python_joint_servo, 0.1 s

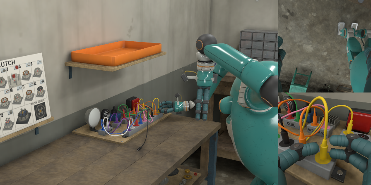R joints 70 87 -106 103 -66 -55 -116, 561 -418 64, 98 16 -11, 18 -98 11, 14, tips 0 -17 129, 12 15 129, -12 14 130. L joints 114 126 -59 134 -50 107 -48, 233 371 325, 0 0 -100, 0 -100 0, 126, tips 0 75 145, 12 -74 147, -12 -74 147. Torso joints 443. Base. Camera 117 1714 752, 24 -93 -26, -97 -25 0
right.servo_j([1.228, 1.525, -1.852, 1.798, -1.160, -0.956, -2.025])
right.gripper.move(0.014)
right.move_thumb(0.000, -0.017, 0.129)
right.move_index(0.012, 0.015, 0.129)
right.move_middle(-0.012, 0.014, 0.130)
left.servo_j([1.983, 2.196, -1.029, 2.338, -0.870, 1.870, -0.843])
left.gripper.move(0.126)
left.move_thumb(0.000, 0.075, 0.145)
left.move_index(0.012, -0.074, 0.147)
left.move_middle(-0.012, -0.074, 0.147)
torso.move(0.443)
base.move(0.000, 0.000, 0.000)

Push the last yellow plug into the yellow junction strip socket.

right.servo_j([1.219, 1.560, -1.855, 1.842, -1.168, -0.965, -2.034])
right.gripper.move(0.028)
right.move_thumb(0.000, -0.023, 0.130)
right.move_index(0.012, 0.022, 0.130)
right.move_middle(-0.012, 0.022, 0.130)
